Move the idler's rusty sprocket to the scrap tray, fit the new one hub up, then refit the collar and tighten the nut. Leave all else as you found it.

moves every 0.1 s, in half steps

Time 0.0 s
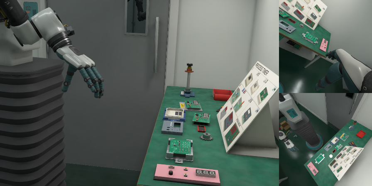C515 R464566491500600500596500472096t515488623i521606624m504606625r487607622l472604602e397463457

R499498504
hold
Ri501500500r500489501l500498501
R502498502i502500500m501500500r500458494l502476507
Rm502500500r502436467l506446496
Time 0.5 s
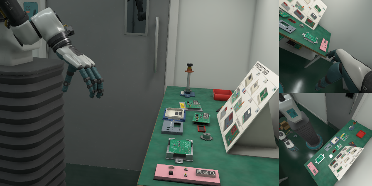C515 R464566492500600500596500472096t515488623i522605624m504606625r487579621l473591608e397463457

Rm502500500r503448447l507438468
Ri501500500r502476454l504461454
Rr501496475l502487462
Rr500500493l500501483
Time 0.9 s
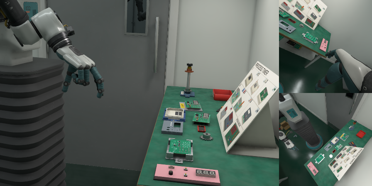C515 R464566491500600500596500472096t515488623i524605624m506606625r490540569l478539563e397463457

Rt500501500i500499500m500499500r500500496l501500495
R500492492500504500500t500512501i500485501m500488500l501500498
R500486471498510498500i500485501r500500499
R496478442499518494500t500514501i500487500m500488500l500500499
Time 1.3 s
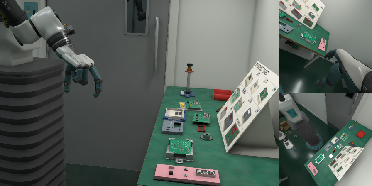C515 R464565488501600500595499468080t515499624i524591625m506596625r490540566l479539560e394465455

R491472416500526492500t500505500i500496500m500495500
R485468403500532490500t500505500i500498500m500495500
R482468400498534489500i500498500m500499500
R481472404498536489500t500511500i500494500m500496500r500500498l500500499
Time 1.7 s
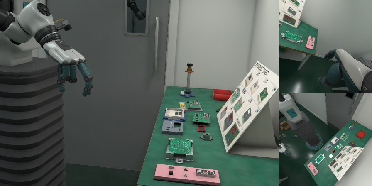C515 R462559469508600500586493450070t515504624i523588625m506591625r490540566l479539560e372484445

R481476412498536491500t500501500i500499500m500499500r500501500l501500500
R485480425500532492500i500501500m500498500
R490484441499528494500i500503500r500500501
R494490452499524494500
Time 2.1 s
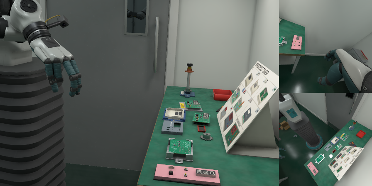C515 R459556456512599498574490433068t515506624i524588625m506589625r490540566l479539560e358515445

R495490454497526495500e505640534
R497492454497530493500e517626538
R499490453498532491500e521590529
R503492458498532491500e540606545
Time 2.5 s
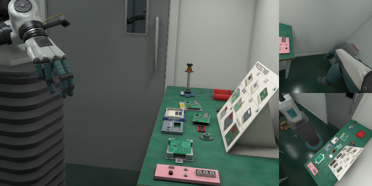C515 R458555446517598495560486421068t515505624i524588625m506589625r490540566l479539560e360538451

R505494466498530491500
R511496478498530491500
R515498485498532491500
R522500494500532492500
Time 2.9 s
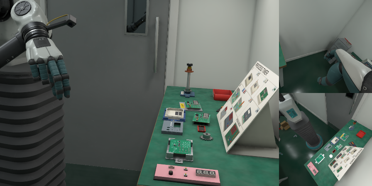C515 R460555441521597491542483411068t515505624i524588625m506589625r490540566l479539560e375562465

R528502504500532492500
R534500515500532492500
R538500526498532491500
R541498537497530493500
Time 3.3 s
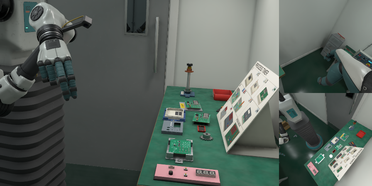C515 R467555444524596487522481404068t515505624i524588625m506589625r490540566l479539560e398574487

R547498548497528493500
R546494554499526494500
R541492551499522494500
R527492538499516496500
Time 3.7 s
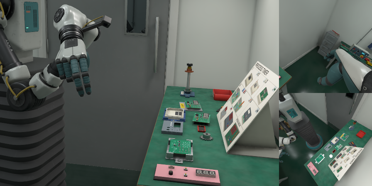C515 R474555452525595483507480402068t515505624i524588625m506589625r490540566l479539560e416575509

R514496521
hold
hold
R498496502
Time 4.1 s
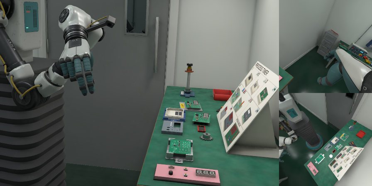C515 R476555454526595481503480402068t515505624i524588625m506589625r490540566l479539560e419575513

hold
hold
R499496506
R499494506
hold
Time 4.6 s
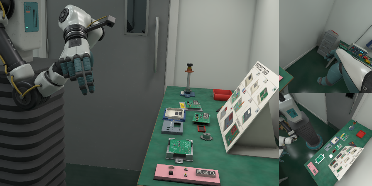C515 R476554455526595481503480402068t515505624i524588625m506589625r490540566l479539560e419575513

R497494504
hold
hold
hold
B501500502
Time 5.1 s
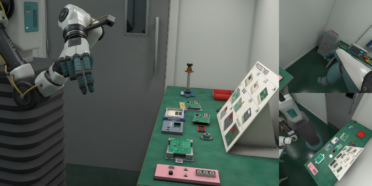C515 R476554455526595481503480402068t515505624i524588625m506589625r490540566l479539560e419575513

B503502507
B505504514
B508506523
B511508531
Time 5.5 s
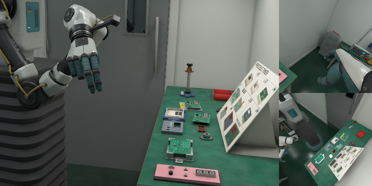C515 R482554459527595483507480402068t515505624i524588625m506589625r490540566l479539560e423575516

B515510538
B517512546
B519514553
B521516559
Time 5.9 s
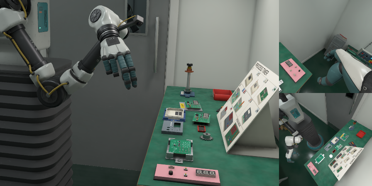C515 R503554475528595486520480404068t515505624i524588625m506589625r490540566l479539560e438575524

B524518563
B526520570
B527521576
B527521578
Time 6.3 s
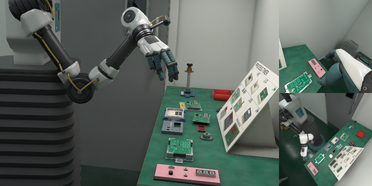C515 R532554505530595492538480410068t515505624i524588625m506589625r490540566l479539560e458575540

B529523582
B530524584
B531524587
B531524587
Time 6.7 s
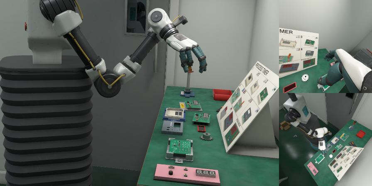C515 R557554548532595499559480421068t515505624i524588625m506589625r490540566l479539560e477575564

B531525587
B531524586
B531524587
B530523584
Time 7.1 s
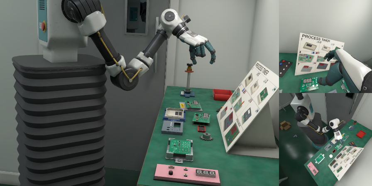C515 R573554599531595507576480439068t515505624i524588625m506589625r490540566l479539560e491575594

B529523581
B528522577
B526521573
B525519569
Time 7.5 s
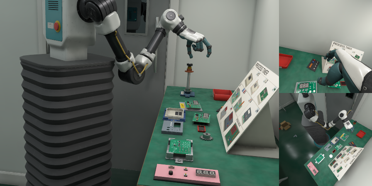C515 R575554640529595513587480455068t515505624i524588625m506589625r490540566l479539560e496575623

R496496499 B523517564
B521515558
B518514551
B516512544
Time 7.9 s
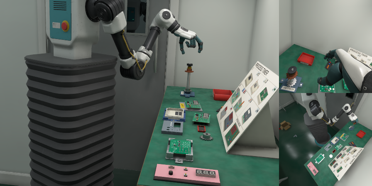C515 R570554681525595518594480473068t515505624i524588625m506589625r490540566l479539560e496575645

B514510537
B511507529
B508505521
B505504514
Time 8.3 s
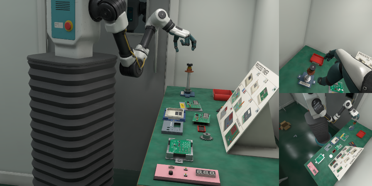C515 R564554699524595521596480482068t515505624i524588625m506589625r490540566l479539560e494575656

hold
hold
hold
hold
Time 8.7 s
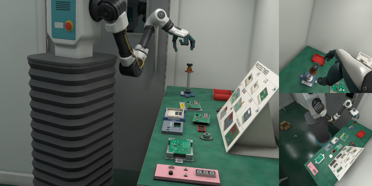C515 R563554701524595521596480483068t515505624i524588625m506589625r490540566l479539560e494575658

hold
hold
hold
hold
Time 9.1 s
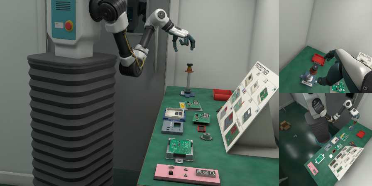C515 R563554701524595521596480483068t515505624i524588625m506589625r490540566l479539560e494575658

hold
R520518510494500507500
R540538523487500514500
R552550527481500521500
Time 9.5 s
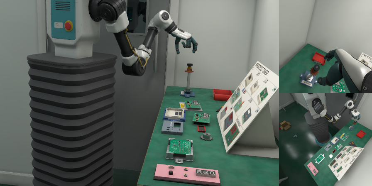C515 R568559703518597516597485484068t515505624i524588625m506589625r490540566l479539560e498574657

R546544524479500524500
R535540519476500526500
R523538515476500526500
R511524508486500518500
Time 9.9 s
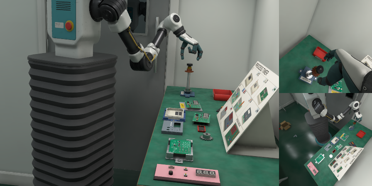C515 R574568707501600501599499485068t515505624i524588625m506589625r490540566l479539560e507568661

R504508501494500507500
hold
hold
R496496499
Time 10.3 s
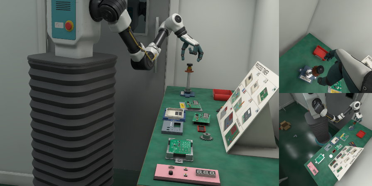C515 R575568706500600500599500485068t515505624i524588625m506589625r490540566l479539560e508567661

hold
hold
R494512501t500512500i500488500m500488500
R492528500
R492534500t500512500i500488500m500488500
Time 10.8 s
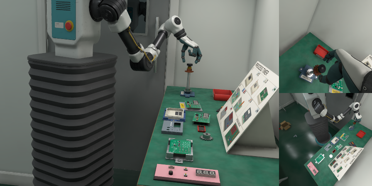C515 R574572707500600500599500485048t515515624i524578625m506579626r490540566l479539560e507568660

R494526499t500510500i500488500m500488500
R496514499t500509500i500488500m500488500
Rt500509500i500489500m500488500
R498496500t500509500i500494500m500494500
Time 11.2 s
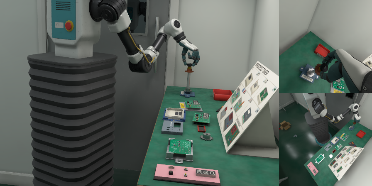C515 R574575707500600500599500485026t515525625i524566626m506566626r490540566l479539560e505570659

Rt500500499i500498499m500499499
Rt501509497i499495498m500495497r500500498l500500498
Rt502519493i498490496m500490495r500500497l500500497
Rt501517495i499491497m500491496
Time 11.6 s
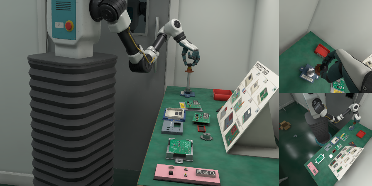C515 R574575707500600500599500485023t516527623i523565625m506566625r490540564l479539558e505570659

R496494499500494500500i499490498m500490497r500500497l501500497
R496494499500460500500r500500497
R496494499500424500500l501501498
R496496497500400498500r500500497l500500498
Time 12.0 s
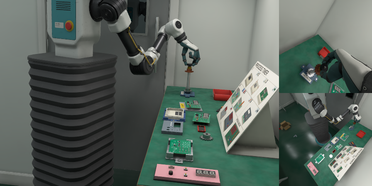C515 R574575707500600500599500516023t516527624i524564626m506565625r490540561l479539555e507571654

R496496497500394500500
R496496499500392500500t500519495i498490497m500490496r500501497l500500498
R496496499500400500500t500522493i498488496m499489495l500501498
R496496499502430500500t501524492i498487495m499487494r500501498
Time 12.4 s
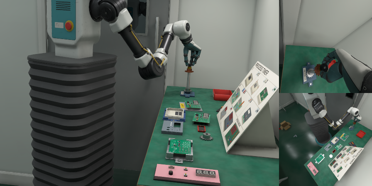C515 R574575707501600499568500573023t516526624i524563625m506565625r490541558l479540553e518572636

Rm499488495r500501498l500501499
Rl500501499
Ri498488496r499501499
Rt500517496i499492498m500491497r499501499l500501499
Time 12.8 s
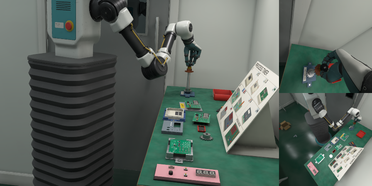C515 R574575707500600500563500578022t516527624i524563625m506565625r490542556l478541551e522570632

Rt500516496m500492497r499502499
hold
R500496498
hold
hold
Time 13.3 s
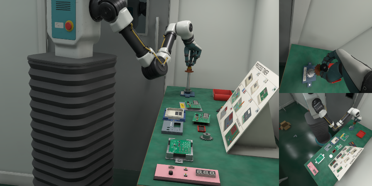C515 R574575707500600500563500578023t516526624i524564625m506565625r490543556l478542551e522570631

Rt500519494i498490497m500490496
Rt500522493i498489496m500489496
Rt500525492i497487496m500488495
R512496502t500513497i499494498m500494498
R537496510500502500500t500499500i501500500m499500500
R553496519500506500500t500498500i501503500m500503500
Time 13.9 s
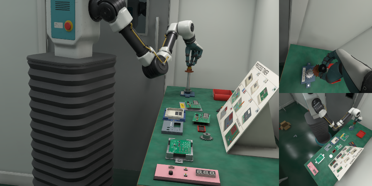C515 R576575707499600500563500578026t518521625i524562625m506562624r490543556l478542551e523569632

R555498532500506498500t498501499i500506501m500508501
R536500544500506498500t500500499i500514500m500513500r500499502l500499501
R512498551500506498500i499511500m500510500r501497503l501497503
R485496544500508500500r500499505l501498505
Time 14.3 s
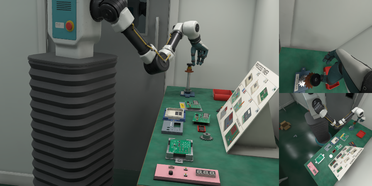C515 R584575714500600500566500575044t511516624i524575625m506575625r490541558l478540553e524566641

R464496527500508500500t505500500r500499504
R452498504r500501505l500500502
R451498480500506498500t506495501r500499505l500501503
R465500462500508500500t504492501
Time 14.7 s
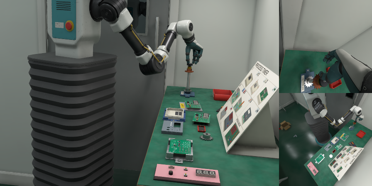C515 R576575715500600500569500572039t520522623i524576625m506576625r490541564l478540557e519569645

R483500452500508500500t500489501r500499503
R509500455500506500500t496490501l500500501
R529498467500506500500t494492500
R541498488500506500500t493497500l500499501
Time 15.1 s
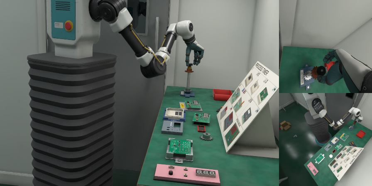C515 R579575708500600500572500569052t518509624i524576625m506576625r490540566l478540558e521570637

R542498515500506500500t495501500
R530496533500506500500t496505500
R511496545500506500500t499507500l501500501
R490496541500506500500t503510500
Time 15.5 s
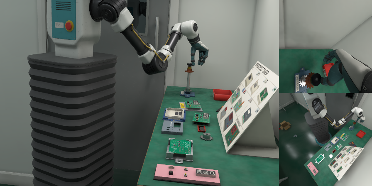C515 R585575713500600500575500566051t506510624i524576625m506576625r490540566l479539559e522567642

R469496532500506500500t507510501
R454496513500508500500t511506501
R449498490500508500500t511499501
R458500467500508500500t509493501
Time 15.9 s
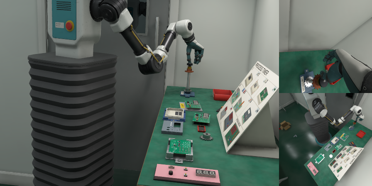C515 R578574715500600500578500563035t518526623i524576625m506576625r490540566l479539560e517568647

R475500452500506500500t505489501
R502500451500506500500t500488501
R524500462498506500500t496489501
R540498482498508500500t492493500
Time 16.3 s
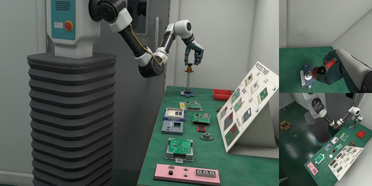C515 R579575707500600500580500560052t523509625i524576625m506576625r490540566l479539560e519570639

R546498505t491499500
R538496526500506498500t491506500
R518496540500506498500t495511500
R495496544500506500500t500513500
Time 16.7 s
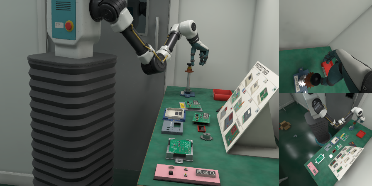C515 R585575711500600500582500557052t507509624i524576625m506576625r490540566l479539560e521567644

R472496537500506500500t505512500
R455496519500508500500t509508501
R448498495502508500500t510501501
R455500472500508500500t509495501
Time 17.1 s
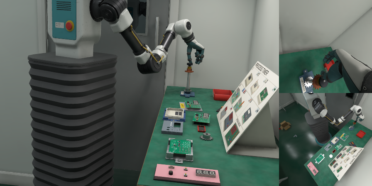C515 R579574714500600501585500553033t516528623i524576625m506576625r490540566l479539560e516568650

R470502455500506500500t506489501
R494502452498506500500t500486502
R519500457500506500500t495486502
R538498475500508500500t491490501
